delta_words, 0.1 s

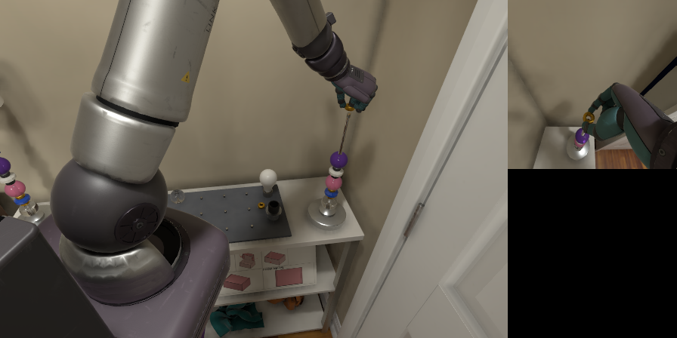R 242 350 676, 9 91 41, 98 0 -21, 11, tips 16 27 125, 16 61 126, 7 44 65, -10 42 58, -22 41 53. Base. Camera 765, 0 64 77, 100 0 0

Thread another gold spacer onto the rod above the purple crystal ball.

R right 2 down 12 near 3 close 11t501508499i501492498m500500500r500500500l501500499 B500500500
